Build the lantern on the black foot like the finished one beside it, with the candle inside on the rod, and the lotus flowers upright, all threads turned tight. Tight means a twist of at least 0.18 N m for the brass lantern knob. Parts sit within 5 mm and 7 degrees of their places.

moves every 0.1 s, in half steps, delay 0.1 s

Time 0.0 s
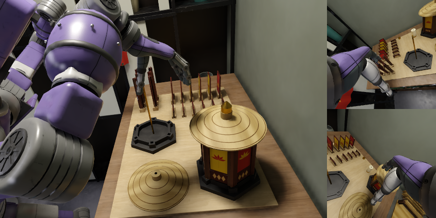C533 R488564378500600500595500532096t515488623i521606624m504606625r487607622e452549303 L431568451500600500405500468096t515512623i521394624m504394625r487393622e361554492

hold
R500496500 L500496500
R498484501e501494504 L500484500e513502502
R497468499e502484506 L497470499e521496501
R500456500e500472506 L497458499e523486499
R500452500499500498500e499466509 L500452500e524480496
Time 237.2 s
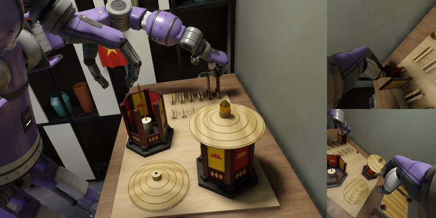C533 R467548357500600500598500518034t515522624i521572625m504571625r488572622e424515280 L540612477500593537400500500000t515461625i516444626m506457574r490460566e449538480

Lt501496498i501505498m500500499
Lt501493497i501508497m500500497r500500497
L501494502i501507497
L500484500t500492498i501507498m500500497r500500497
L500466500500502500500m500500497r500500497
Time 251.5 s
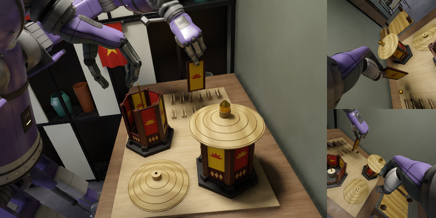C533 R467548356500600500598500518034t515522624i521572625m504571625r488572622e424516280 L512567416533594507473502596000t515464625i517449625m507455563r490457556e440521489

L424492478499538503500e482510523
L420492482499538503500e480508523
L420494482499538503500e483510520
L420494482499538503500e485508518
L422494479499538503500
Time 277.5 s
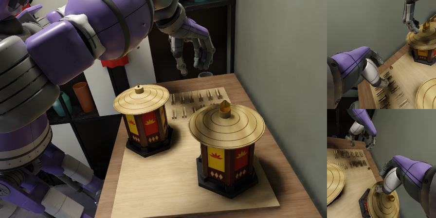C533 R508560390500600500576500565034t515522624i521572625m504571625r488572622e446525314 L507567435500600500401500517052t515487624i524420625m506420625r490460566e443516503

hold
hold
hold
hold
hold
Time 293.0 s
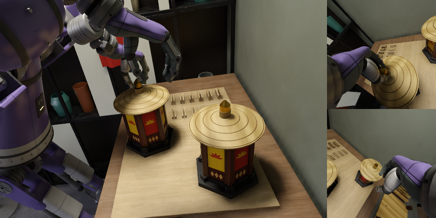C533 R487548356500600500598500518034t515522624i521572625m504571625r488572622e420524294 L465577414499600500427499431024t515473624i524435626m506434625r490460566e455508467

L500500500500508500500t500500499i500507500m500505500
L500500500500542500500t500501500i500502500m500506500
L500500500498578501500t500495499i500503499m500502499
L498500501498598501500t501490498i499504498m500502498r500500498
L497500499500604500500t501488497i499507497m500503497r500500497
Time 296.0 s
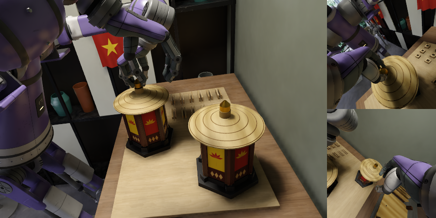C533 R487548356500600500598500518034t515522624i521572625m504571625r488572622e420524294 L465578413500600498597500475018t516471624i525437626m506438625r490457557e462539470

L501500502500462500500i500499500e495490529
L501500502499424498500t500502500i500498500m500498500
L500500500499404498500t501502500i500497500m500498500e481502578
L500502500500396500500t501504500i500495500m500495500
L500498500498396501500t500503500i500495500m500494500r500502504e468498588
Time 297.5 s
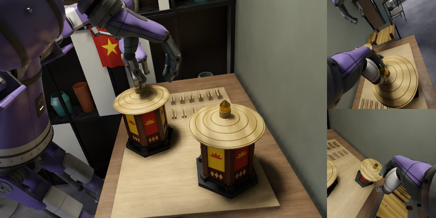C533 R487548356500600500598500518034t515522624i521572625m504571625r488572622e420524294 L465578414501600501450499587030t515476624i523431625m507430625r490460566e442524509

L502500499500406500500e527464447
L501498497500398500500
L501498497500396500500e543464406
L501500497500394500500
L500500500502394499500e535468394
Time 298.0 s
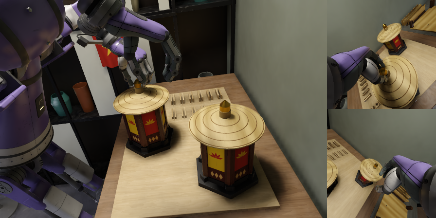C533 R487547356500600500598500518034t515522624i521572625m504571625r488572622e420523294 L466577413499600501402499518030t515476624i523431625m507430625r490460566e449515494

L500502500502396499500
L500500500502396499500e512464400
L497498499501406502500
L497498499502440499500e502484447
hold
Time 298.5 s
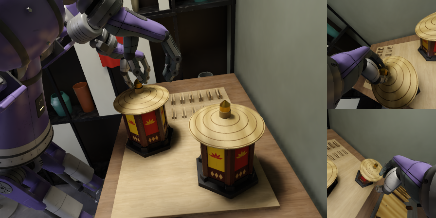C533 R486548356500600500598500518034t515522624i521572625m504571625r488572622e420524294 L465577413499600500424499435030t515476624i523431625m507430625r490460566e455507469

hold
hold
L500500500498500501500t500496500i500502500m500504500
L500500500498494501500t500495500i500504500m500505500
L501502502498492501500t500495500m500505500
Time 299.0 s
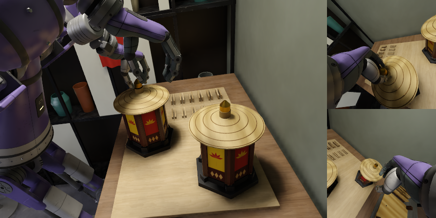C533 R487548356500600500598500518034t515522624i521572625m504571625r488572622e419523294 L465578413499600500427500432027t515474624i523432625m507432626r490460566e455507466

L498502501498500501500t500495500i500504500m500506500
L500500500500518500500t500501500i500504500m500506500
L500500500500552500500t500501500m500501500
L500500500500584500500t500496499i500500499m500502499
L500500500498602501500t500490498i500502499m500504498r500500498
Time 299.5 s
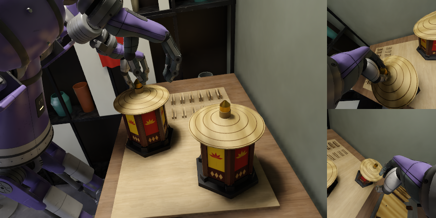C533 R487548356500600500598500518034t515522624i521572625m504571625r488572622e419523294 L465578414499600500414499450021t515473625i524436625m507437626r490460566e454507470

L500500500498604501500t500487497i499504499m499506497r500500497
L500500500500604500500t500489497
L500500500500606500500r500500497
L500500500500604500500r500500497
L500500500500604500500
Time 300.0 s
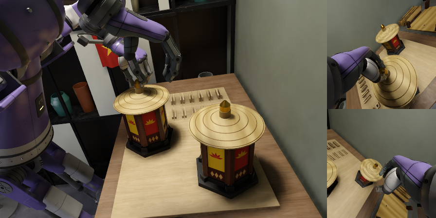C533 R487548356500600500598500518034t515522624i521572625m504571625r488572622e419523294 L465578414499600501408498540018t516470624i523436625m505438625r490459563e448514495

L500500500500604500500r500500497
L500500500500604500500
L500500500500606500500
L500500500499606498500i500505498r500499497
L500500500499604498500
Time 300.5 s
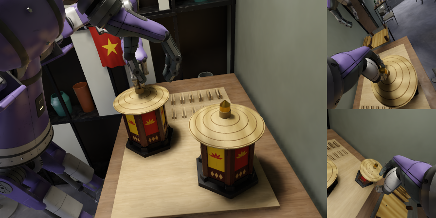C533 R487548356500600500598500518034t515522624i521572625m504571625r488572622e419523294 L465578414500600502478498598018t516469624i523436625m505437625r490459559e443524508

L500500500500604500500
L500500500500606500500t498491498r500499499
L498500501498604501500
L497500499500604500500
L497500499500606500500
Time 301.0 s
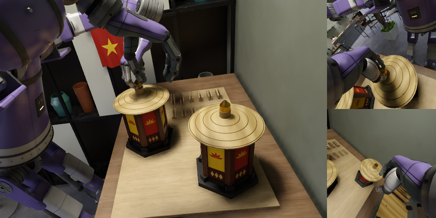C533 R487548356500600500598500518034t515522624i521572625m504571625r488572622e420523294 L465578414502600500566499575017t515469624i524437625m505437625r490458556e452535498

L499500498500604500500
L500500500500604500500
L498500501502606499500
L497500499501596497500
L497500499501558497500
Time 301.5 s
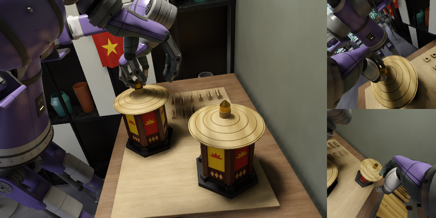C533 R487548356500600500598500518034t515522624i521572625m504571625r488572622e420523294 L466578414500600498600500491017t515470625i524438624m505438625r490458556e460539476

hold
hold
hold
L500500500500500500500
Lt499489497i499503500m501504499r500499499
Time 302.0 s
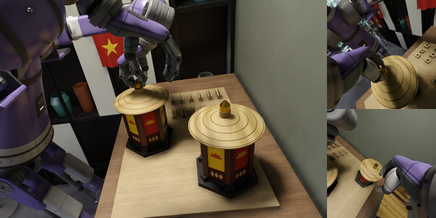C533 R487548356500600500598500518034t515522624i521572625m504571625r488572622e420523294 L465578414500600498597500474017t515470625i524438624m505438625r490458556e461539470

hold
hold
L500500500500500500500
hold
hold
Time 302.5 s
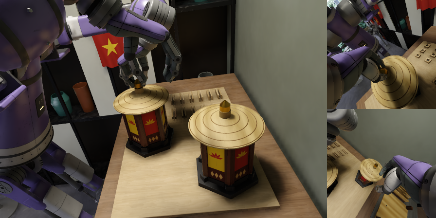C533 R487548356500600500598500518034t515522624i521572625m504571625r488572622e419523294 L466578414499600497596500474018t515470625i524437625m506437626r490457555e462539470

hold
L498500501501496497500t499491497
L498500501501486497500t500496499i499501499m500502499e497488511
L498502501501454497500t500501500i500499500m500499500
L498500501502418499500e486496561
L500500500500400500500t501501500i500498500m500498500
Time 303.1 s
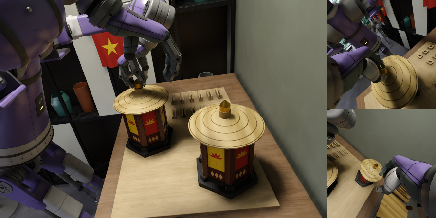C533 R487548356500600500598500518034t515522624i521572625m504571625r488572622e419523294 L465578413501600498599499488020t515471625i524436625m506437626r490457555e461538473

L501500502500396500500t501501500i500497500m500497500e473500586
L501500502498394501500t501503500i500496500m500496500
L500500500498396501500t500504500i500496500m500495500r500502504e461492586
L500498500500396500500t500503500r500503506
L500500500500398500500r500503507
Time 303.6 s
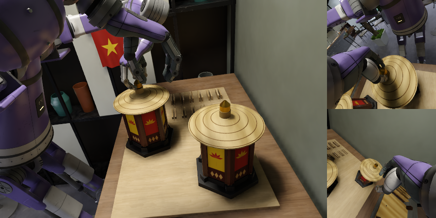C533 R487548356500600500598500518034t515522624i521572625m504571625r488572622e419524294 L465578414502600500569499572028t515475625i524432625m506432626r490457556e454537494

L500500500497398499500r500501506e455474563
L500498500497396499500r500500505
L500498500499402498500m500501499
L499498498500406500500
L499500498498408501500t500499500
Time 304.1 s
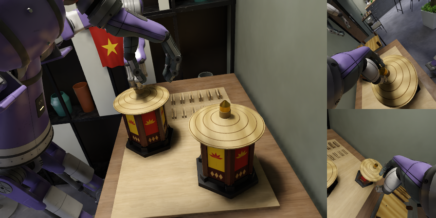C533 R486548357500600500598500518034t515522624i521572625m504571625r488572622e420524294 L465578414502600502477498597030t515476625i524431625m506431625r490460565e443528509

L500500500498406501500
L500500500500402500500
L501498497500400500500
L501498497499398498500
L502500499499396498500
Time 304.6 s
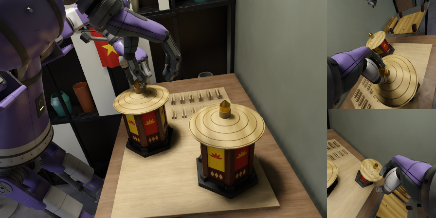C533 R487548357500600500598500518034t515522624i521572625m504571625r488572622e420524294 L465578414499600502415498553029t515475625i524431625m506431625r490460566e447523502

L502500499500394500500e543476393
L499500498502394499500e531452389
Re497498499 L499500498503398501500e505418387
L500500500503396501500e493418393
L500500500502416499500
